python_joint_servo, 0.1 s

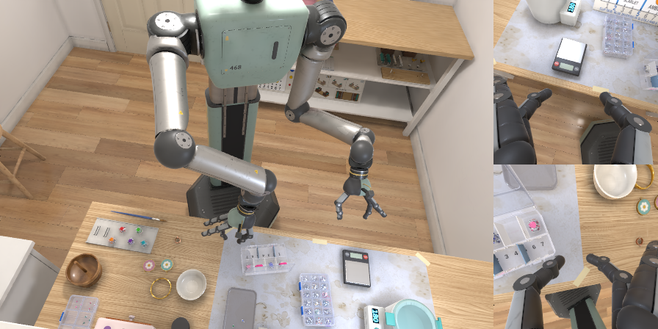R joints 81 10 -122 90 -73 -24 -74, 491 -126 84, 22 -30 -93, -38 -90 20, 33, tips 0 -26 145, 23 102 129, 0 24 147, -23 102 129. L joints -1 -7 33 113 -68 -68 116, 521 300 148, 59 -11 -80, -17 -98 0, 75, tips 0 48 145, 23 -102 130, 0 -45 146, -23 -102 130. Torso joints 840. Base. Camera 910 -251 1159, -54 19 -82, 23 97 7
right.servo_j([1.407, 0.168, -2.125, 1.578, -1.279, -0.426, -1.288])
right.gripper.move(0.033)
right.move_thumb(0.000, -0.026, 0.145)
right.move_index(0.023, 0.102, 0.129)
right.move_middle(0.000, 0.024, 0.147)
right.move_ring(-0.023, 0.102, 0.129)
left.servo_j([-0.014, -0.119, 0.583, 1.978, -1.184, -1.192, 2.031])
left.gripper.move(0.075)
left.move_thumb(0.000, 0.048, 0.145)
left.move_index(0.023, -0.102, 0.130)
left.move_middle(0.000, -0.045, 0.146)
left.move_ring(-0.023, -0.102, 0.130)
torso.move(0.840)
base.move(0.000, 0.000, 0.000)

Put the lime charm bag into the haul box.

right.servo_j([1.420, 0.288, -2.151, 1.702, -1.280, -0.469, -1.195])
right.move_thumb(0.000, -0.027, 0.145)
right.move_index(0.023, 0.102, 0.130)
right.move_ring(-0.023, 0.102, 0.130)
left.servo_j([-0.013, -0.119, 0.583, 1.979, -1.184, -1.194, 2.032])
left.move_thumb(0.000, 0.047, 0.145)
left.move_index(0.023, -0.103, 0.129)
left.move_ring(-0.023, -0.103, 0.129)
